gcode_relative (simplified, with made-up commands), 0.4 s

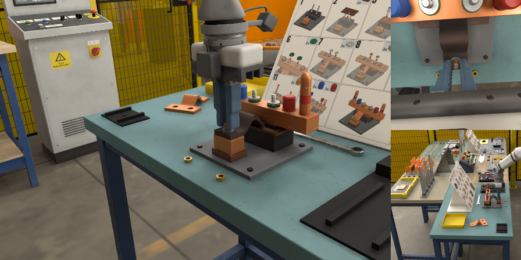R 534 -350 922, 0 0 -100, 21 -98 0, 12. Base. Camera 253 -817 1120, 40 84 -36, 89 -45 -6

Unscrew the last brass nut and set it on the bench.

G91 G1 X0.5 Y0.0 Z0.2 A-0.2 B0.3 C36.7 S0.0
